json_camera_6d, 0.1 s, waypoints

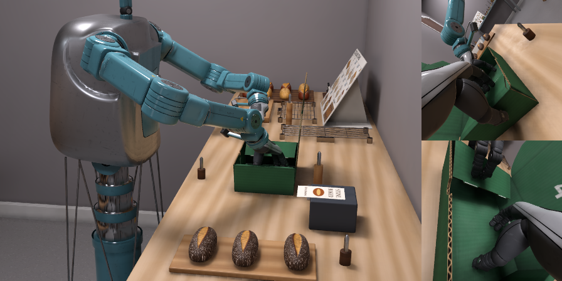R 168 111 1671, 1 96 29, 78 -19 60, 72, tips 15 0 124, 20 88 125, 4 86 125. L 153 19 1799, 18 98 6, 18 -10 98, 58, tips 15 -10 125, 21 -83 125, 4 -84 125. Base. Camera 593, 0 -96 -28
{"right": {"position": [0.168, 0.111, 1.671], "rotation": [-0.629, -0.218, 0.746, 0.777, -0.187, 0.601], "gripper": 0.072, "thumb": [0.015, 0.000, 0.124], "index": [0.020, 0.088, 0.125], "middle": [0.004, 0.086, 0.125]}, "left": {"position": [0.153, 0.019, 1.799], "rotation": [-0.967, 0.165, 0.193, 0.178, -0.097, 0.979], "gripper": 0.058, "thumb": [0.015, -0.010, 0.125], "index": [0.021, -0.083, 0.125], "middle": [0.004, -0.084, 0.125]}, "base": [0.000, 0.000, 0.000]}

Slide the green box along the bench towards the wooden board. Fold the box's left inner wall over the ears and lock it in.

{"right": {"position": [0.164, 0.128, 1.673], "rotation": [-0.630, -0.223, 0.744, 0.776, -0.178, 0.605], "gripper": 0.057, "thumb": [0.016, 0.011, 0.124], "index": [0.020, 0.084, 0.126], "middle": [0.004, 0.088, 0.126]}, "left": {"position": [0.156, 0.022, 1.799], "rotation": [-0.965, 0.171, 0.199, 0.180, -0.117, 0.977], "gripper": 0.053, "thumb": [0.015, -0.014, 0.125], "index": [0.022, -0.084, 0.125], "middle": [0.004, -0.080, 0.125]}, "base": [0.000, 0.000, 0.000]}
